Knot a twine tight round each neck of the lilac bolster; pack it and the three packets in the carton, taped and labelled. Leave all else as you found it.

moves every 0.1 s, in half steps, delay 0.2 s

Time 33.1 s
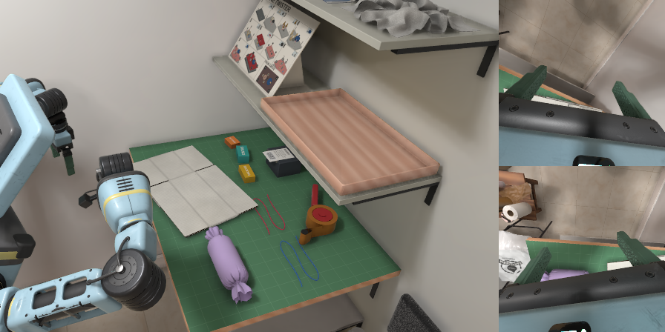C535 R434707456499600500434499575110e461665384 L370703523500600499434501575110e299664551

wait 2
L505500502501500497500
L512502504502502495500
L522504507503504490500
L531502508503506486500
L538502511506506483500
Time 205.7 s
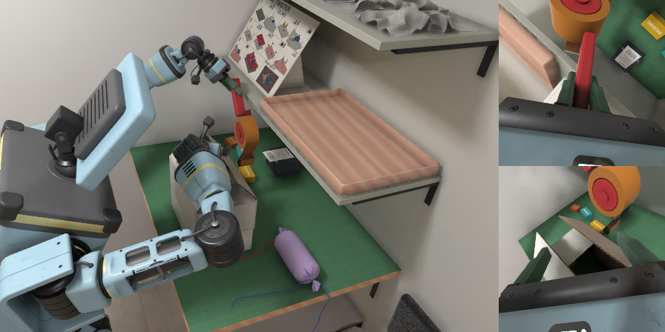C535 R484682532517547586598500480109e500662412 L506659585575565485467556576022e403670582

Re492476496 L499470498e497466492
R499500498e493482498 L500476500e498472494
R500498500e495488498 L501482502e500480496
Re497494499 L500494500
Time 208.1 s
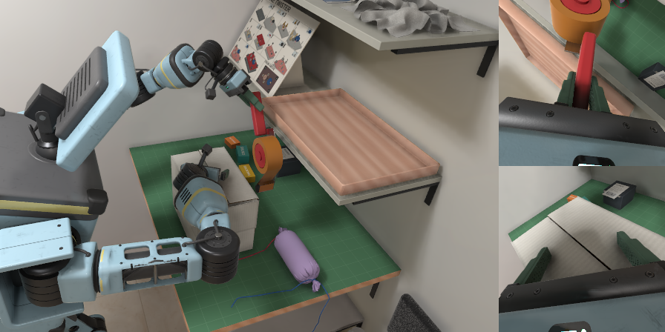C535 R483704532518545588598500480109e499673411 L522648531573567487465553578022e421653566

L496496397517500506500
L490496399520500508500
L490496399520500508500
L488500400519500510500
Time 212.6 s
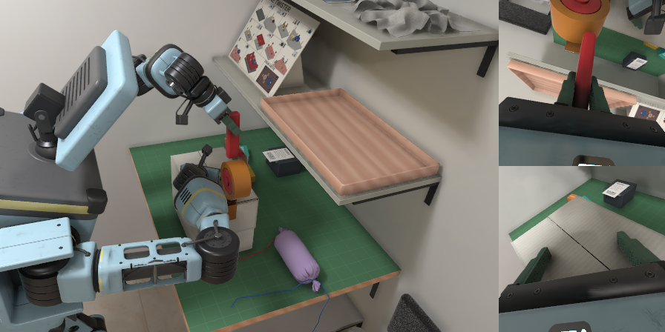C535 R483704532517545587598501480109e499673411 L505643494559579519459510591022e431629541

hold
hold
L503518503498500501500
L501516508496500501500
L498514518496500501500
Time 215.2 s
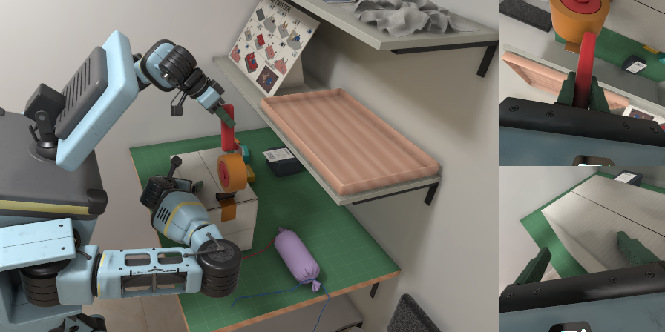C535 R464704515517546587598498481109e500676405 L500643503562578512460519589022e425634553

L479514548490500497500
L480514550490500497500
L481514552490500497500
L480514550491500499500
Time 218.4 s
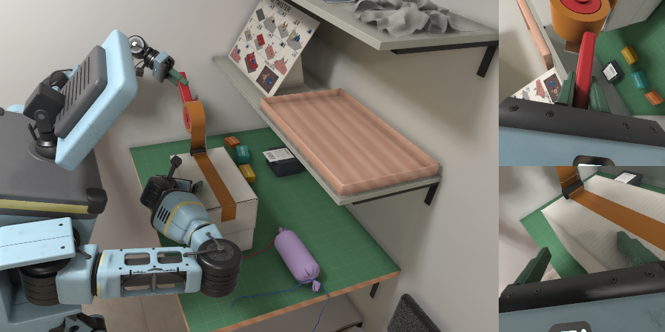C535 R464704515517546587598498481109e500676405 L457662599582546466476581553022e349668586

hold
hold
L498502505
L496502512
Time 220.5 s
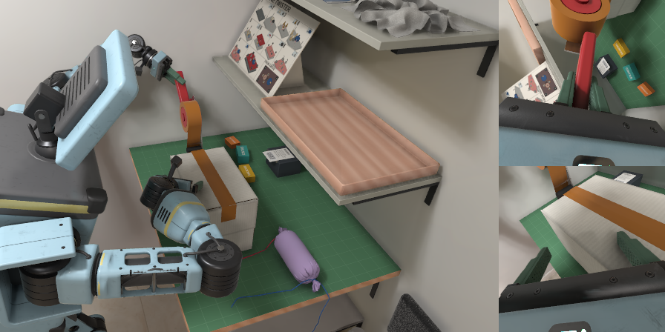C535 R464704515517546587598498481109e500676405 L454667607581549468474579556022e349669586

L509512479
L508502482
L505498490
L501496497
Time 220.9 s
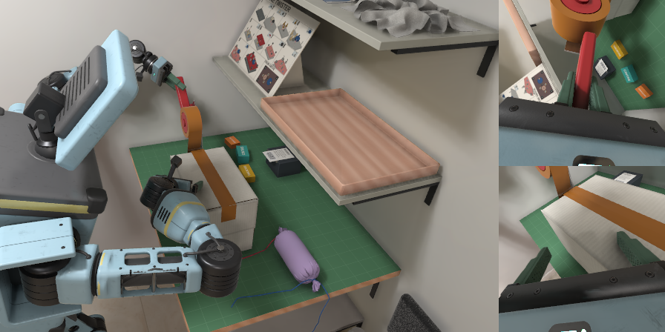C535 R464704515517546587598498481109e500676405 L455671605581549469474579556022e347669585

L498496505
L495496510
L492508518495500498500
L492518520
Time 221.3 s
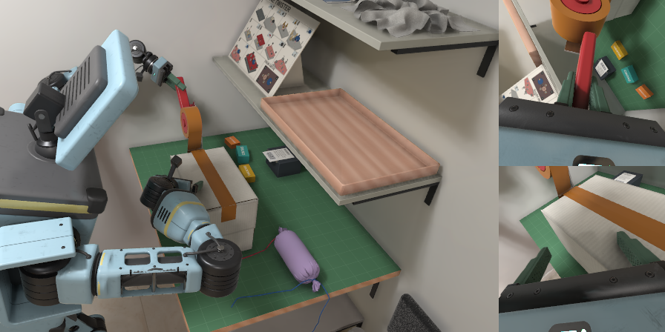C535 R464704515517546587598498481109e500676405 L454670605581549468474579556022e347669585

L500524504
L507520485
L508510476
L506502481
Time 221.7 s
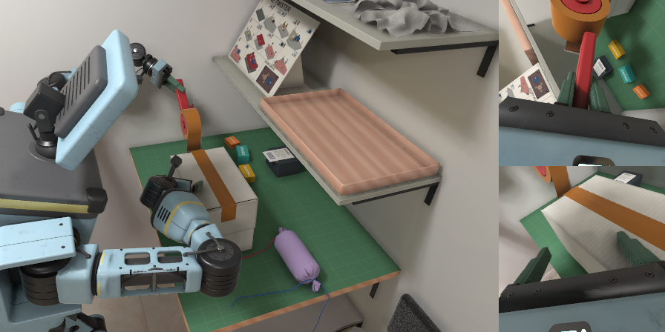C535 R464704515517546587598498481109e500676405 L454675607581549468474579556022e346669585

L505498490
hold
L507492489497500499500
L508486482503500501500
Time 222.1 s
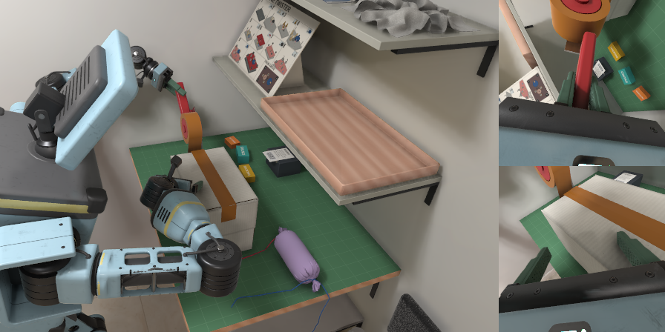C535 R464704515517546587598498481109e500676405 L455676605581550469474578557022e345669585

L514474469510500505500
L519466459517500506500
L522460456520500508500
L521462458520500508500e533492509
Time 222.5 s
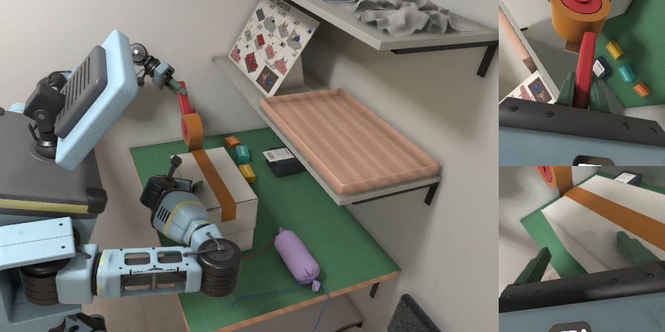C535 R464704515518546587598498481109e500676405 L457672600579556474470571564022e346669585

L514470469513500506500
L508480480505500502500
L505490490
L501494497497500497500
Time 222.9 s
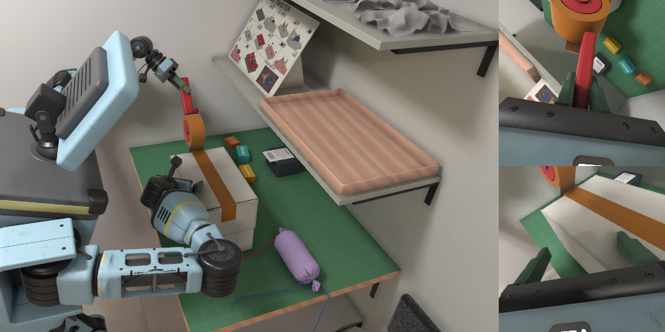C535 R464704515518546587598498481109e500676405 L460666593574565484465558574022e353668587

L496490508494500496500
L491482521492500496500
L481472541492500496500
L477464553492500496500
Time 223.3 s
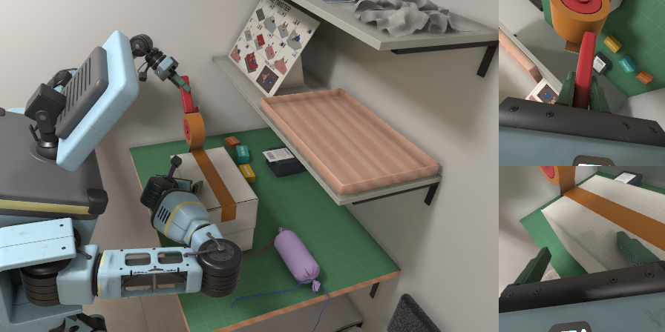C535 R464704515518546587598498481109e500676405 L460664593574565483466558574022e354667587

L481468547494500496500
L488478530494500496500
L495488515
hold
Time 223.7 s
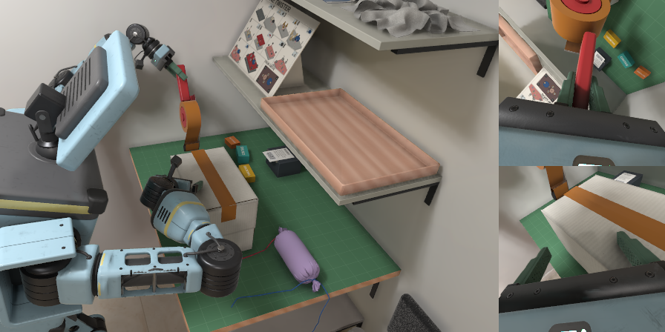C535 R464704515518546587598498481109e500676405 L455658603575563480467561572022e356667587

hold
hold
R505496496493494505500 L512502508497498497500
R509486490489486504500 L526504518493498494500
R517470483484478502500 L543508529491498493500
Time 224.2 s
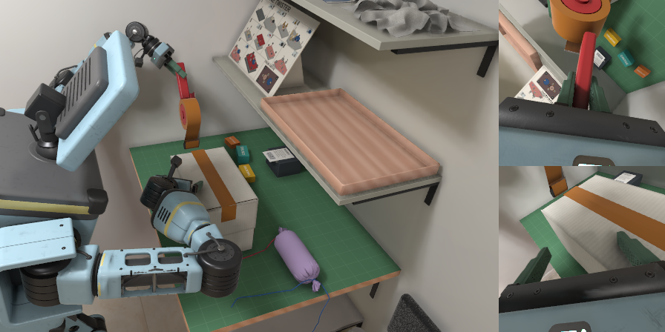C535 R464704515518546587598498481109e500676405 L455657604575563480467562572022e356666587

R521462475479470501500e499382456 L554510536488498492500
R525466469482468502481e488368451 L548508531489498493500
R532480467487474500500e483398455 L528504519492498495500
R536494463489478500500 L515500512
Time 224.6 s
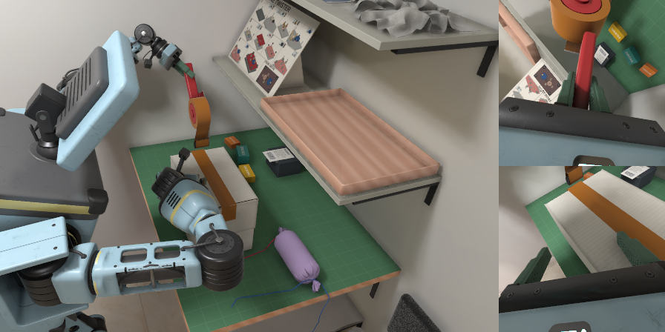C535 R467699511503556583600498497109e501660398 L464659610578559479469566568022e364668588

R537498463491478499500 L512498508496498495500
R539498462491478499500e503512456 L511498507
R542502459491476499500e513560455 Le500498500
R543504456491472499500e516582456
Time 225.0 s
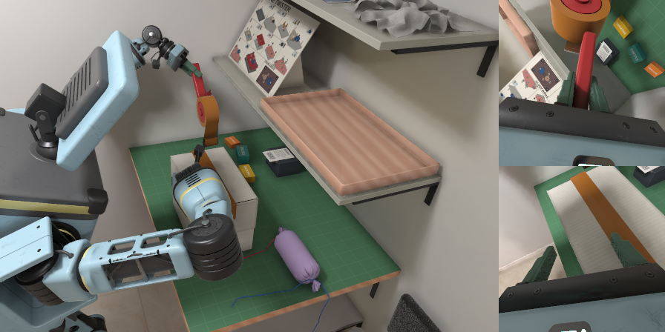C535 R475696504489562577599498515090e498644388 L468660614580556478470569566022e369668588

R546504451494470500500e510578462
R556510439499470503500
R567508428506472504500
R569512421514478508500
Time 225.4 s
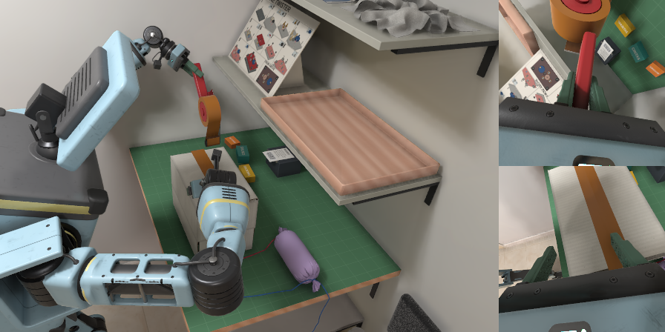C535 R485697495475567570594499534090e500659379 L469661614580556478470569566022e369668588

R558518421523486511500
R530530419533496515500
R497540418541504519500
R474544424544510520500
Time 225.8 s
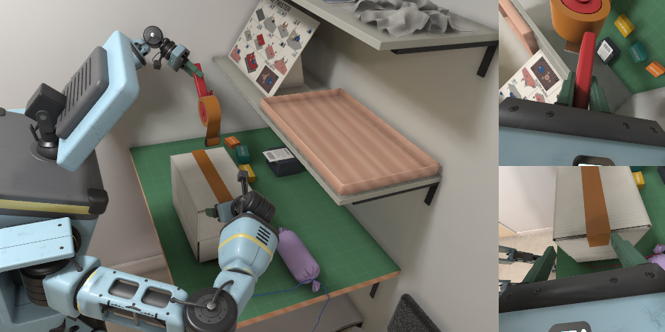C535 R500699478461558572588500548090e498673365 L469661614580556478470569566022e369668588

R465540434541512519500
R470530454531510514500
R481520473519506510500 L500498500
R491510488508502505500
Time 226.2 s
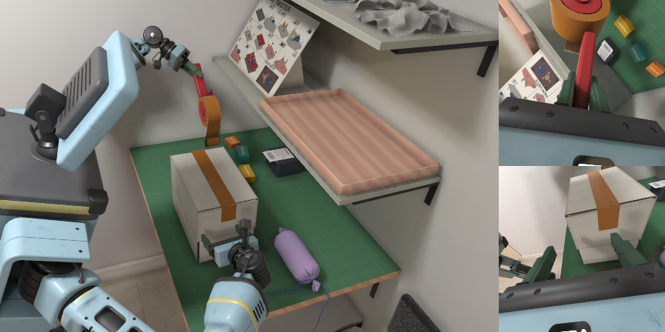C535 R496708462460527587591498542090e486689344 L469660614580556478470569566022e369668588

hold
hold
hold
B505502500
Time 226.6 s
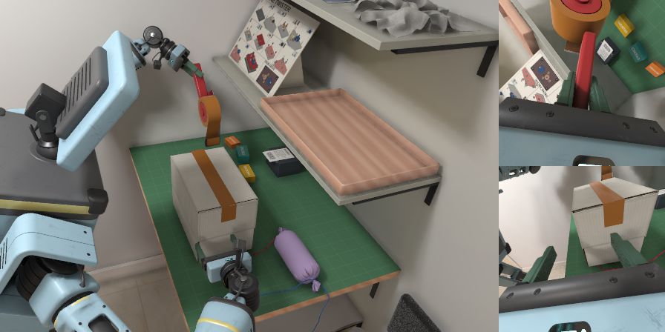C535 R494711458462517591592499539090e481693339 L469661614580556478470569566022e369668588

B518507499
B532512498
B541515498
B543516498
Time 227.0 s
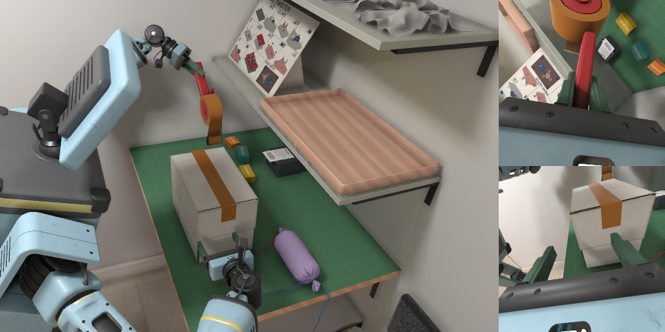C535 R497710460462517591592499539090e483693342 L472659616580555478470569566022e372668590

B535513499
B520508499
hold
hold
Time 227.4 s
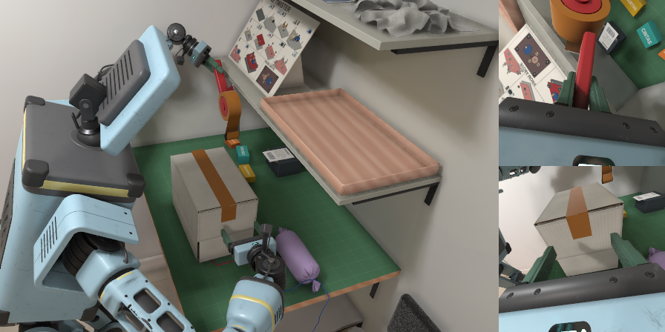C535 R512711474462518591592500539090e496693354 L488662630580556477470569566022e386668603

hold
hold
hold
hold
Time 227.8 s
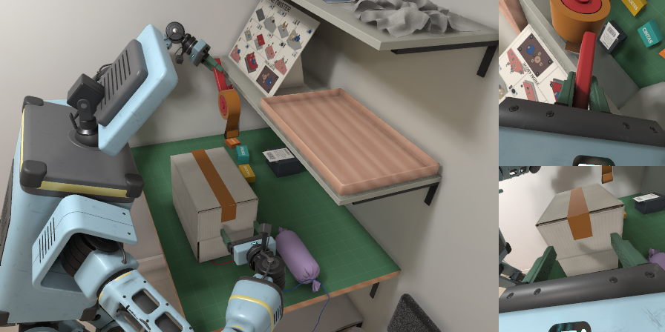C535 R510710473462518591592499539090e497693355 L487660629580556478470569566022e387668604

hold
hold
hold
hold
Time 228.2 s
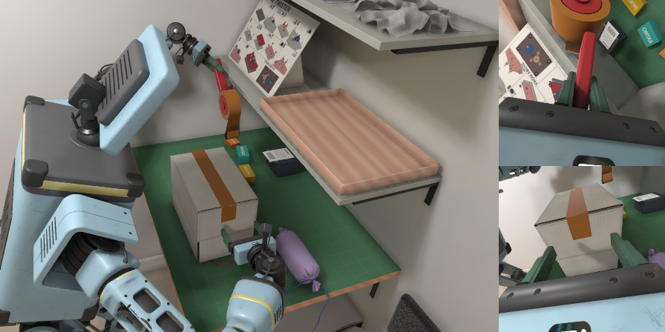C535 R511711473462518591592499539090e497693355 L487660629580556478470569566022e387668604

L507506491
L516516479
L531534463495502498500
L545544449
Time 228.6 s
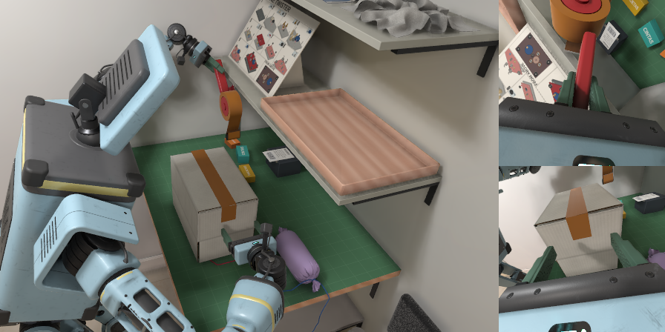C535 R511711473462518591592499539090e497693355 L488662628580556478470569566022e387668604

L550548434493502498500
L548544422
L541542415491498499500
L534542413489492500500
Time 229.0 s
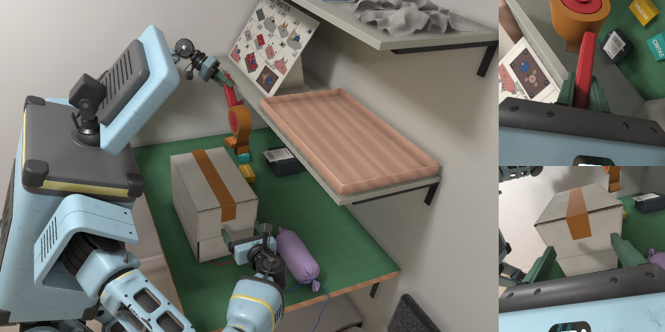C535 R511711473462518591592499539090e497693355 L498672617581554476471571564022e387672604

L526552420482482502500
L520564433476472505500
L516570445472464504500
L512568453469462507500
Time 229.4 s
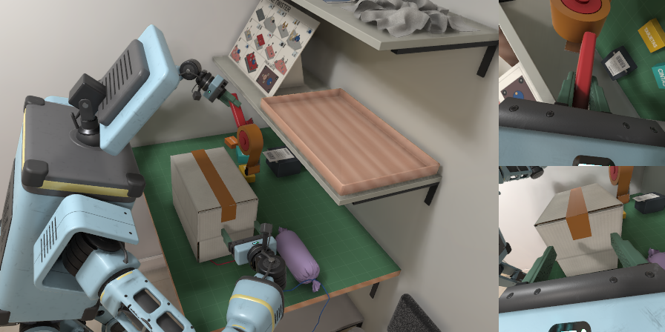C535 R511711473462518591592499539090e497693355 L506683599582553481464576554022e387676604

L512560464463466509500e515508499
L516552473459470511500
L517544483457474512500
L517542487456476514500
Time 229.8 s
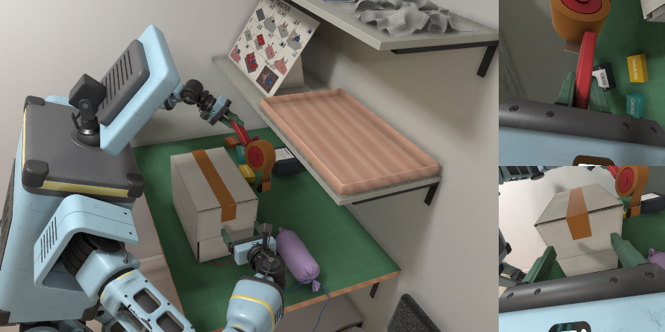C535 R511711473462518591592499539090e497693355 L509698590583556492447582524022e387678604

L516538492456476514500
L518532496455478512500
L518530498455480512500
L516530498455480512500
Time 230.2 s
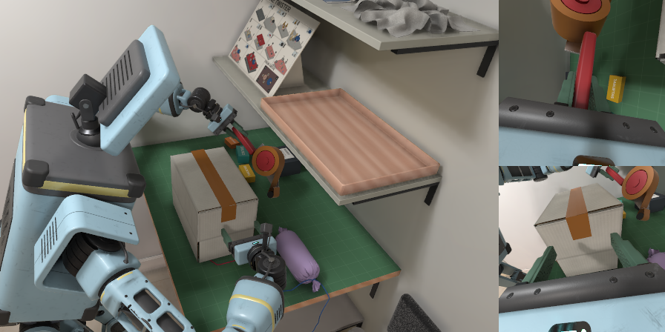C535 R511711473462518591592499539090e497693355 L513707588577562489437576487022e393682603

L518530498455478512500
L518530498455478510500
L516528498457480510500
L515526499461482510500
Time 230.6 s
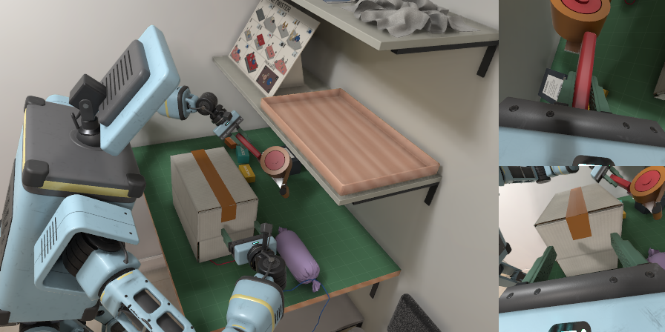C535 R511711473462518591592499539090e497693355 L517715587573565480434559454022e399685602

L512516498470488507500
L508510497482492502500
L504502499491496499500
L499500498
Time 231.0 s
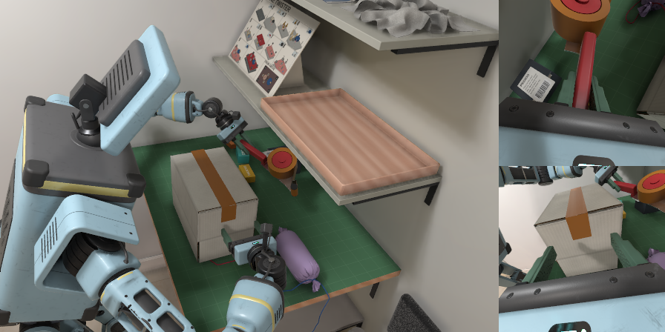C535 R511711473462518591592499539090e497693355 L520720587570565472437540433022e404689600

hold
hold
L500496500498500494500
hold
L505502496495498498500
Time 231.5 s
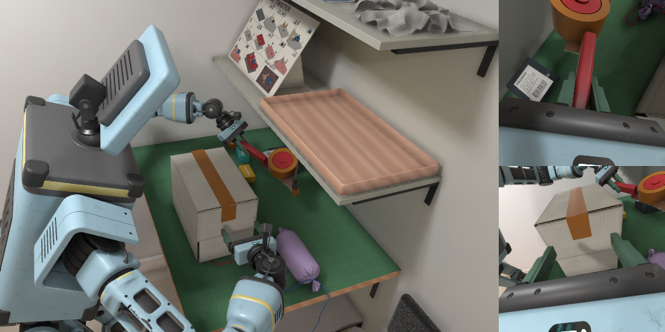C535 R511711473462518591592499539090e497693355 L520721587570566472437538432022e404689600

L514512491491496499500
L527532481485490501500
L545554473476484505500
L557570464470480507500
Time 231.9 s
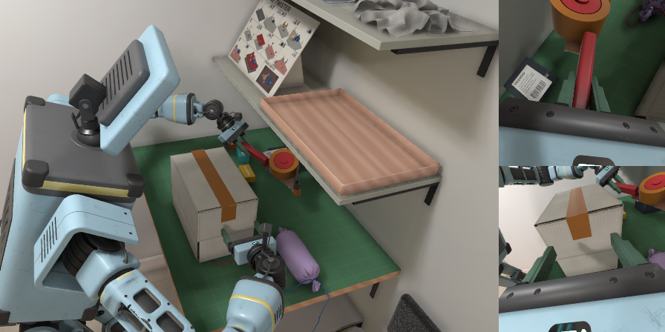C535 R511711473462518591592499539090e497693355 L522722586571565472438536430022e405690599

L562576460469478507500
L560576461469480507500
L555572465470482507500
L543560473476484505500
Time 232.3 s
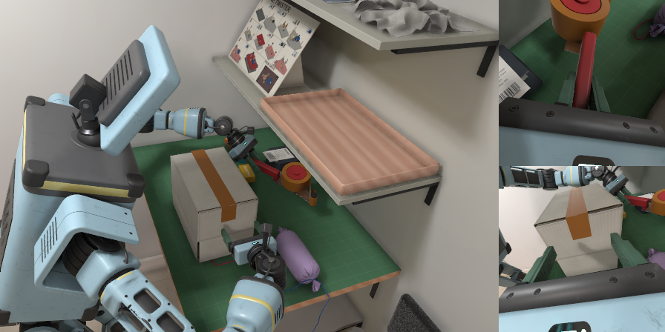C535 R511711473462518591592499539090e497693355 L533737579570564470448518416022e417697593

L526542484485490501500
L512532491493496498500
L503530497
L502524499
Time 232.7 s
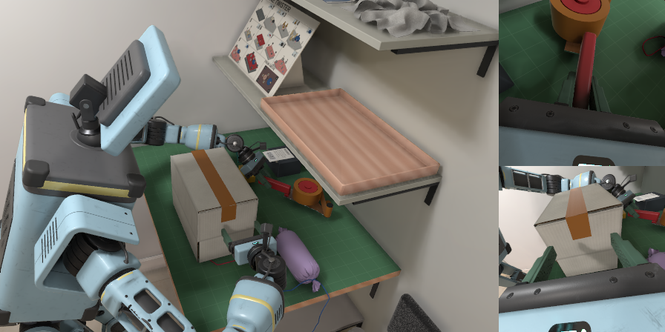C535 R511711473462518591592499539090e497693355 L542751573570564468458500409022e428704584

L502516499
L499510498502500499528
hold
hold
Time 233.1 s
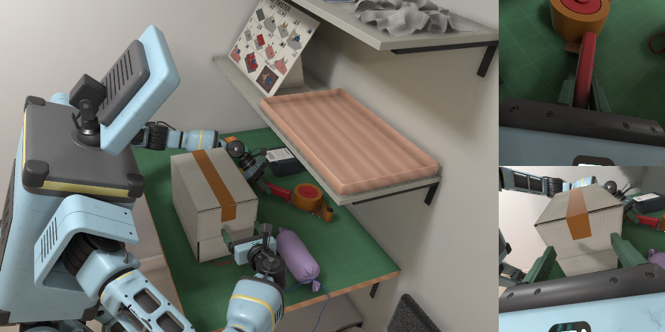C535 R511711473462518591592499539090e497693355 L543756573570563467458499409022e429707581

hold
hold
hold
hold
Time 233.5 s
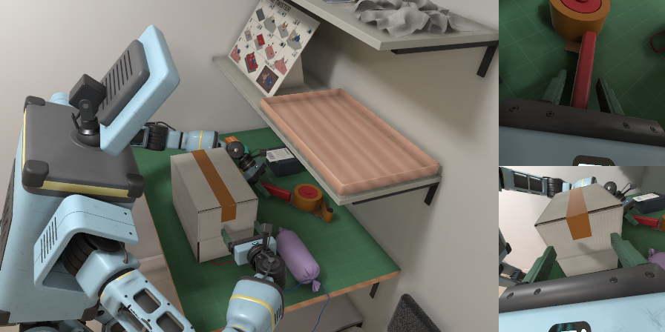C535 R511711473462518591592499539090e497693355 L543757573570564468458500409050e429707581

hold
L497486503
L491468505499500498500
L482440509497500497500
L471424513497502497540
L446428522495510493500
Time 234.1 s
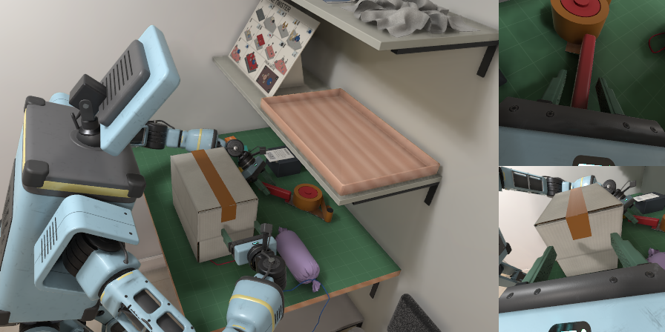C535 R511711473462518591592499539090e497693355 L542754573571563468458500409050e428706583

L423448528492520490500
L409464536490526489500
L404468535490528489500
L404472535491528488500
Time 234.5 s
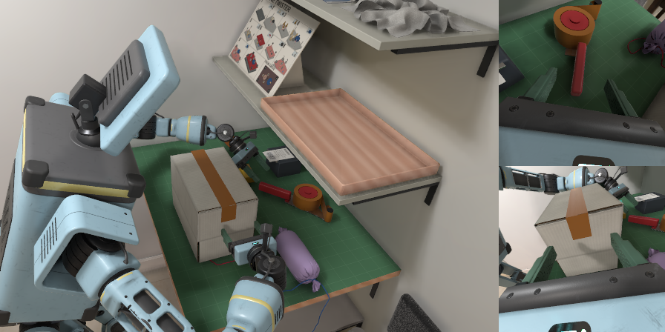C535 R511711473462518591592499539090e497693355 L531740578571558461452499412087e415702592

L404472535491530486500
R500500500498500505500 L402474536489530487500
R501500502496500512500 L402474534488528490500
R501502504493500522500 L402472530482528496500
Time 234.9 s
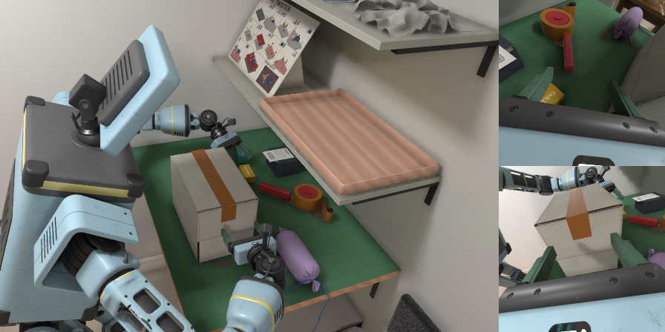C535 R511711473462518591592499539090e497693355 L510733586566549443435499424090e400702597

R503504503488502532500 L403468519473526508500
R505506502485502546500 L409466497455518529500
R504506505480502561500 L416462476438510553500
R505508507474502574500 L426464461433506565500e474484505
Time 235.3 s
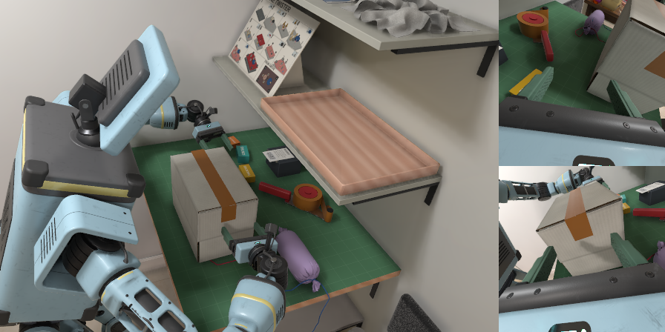C535 R511711474460516590591516538090e498693356 L489726592554538425422490439090e390699599

R505508509471504583500 L435464458433504567500
R503512509467504589500e514498520 L448474464438502568500
R500516511465502590500e514498520 L464486471447502569500
R500512511465502585500e511500519 L480496475453500575500
